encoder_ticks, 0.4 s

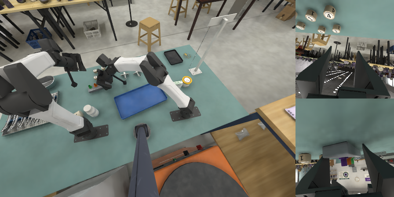R joints 52 53 61 27 66 -28, 392 202 14, 4 71 -70, -100 3 -2, 75. L joints -10 5 109 26 75 -14, 475 339 112, 66 -14 -74, 18 98 -3, 56. Camera -97 -13 626, 45 -10 -89, -21 -98 0
2636,2647,2741,2354,2796,1725,75,1936,2106,3285,2342,2904,1886,56

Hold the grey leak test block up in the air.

2639,2636,2763,2347,2786,1722,60,1936,2106,3285,2342,2904,1886,56
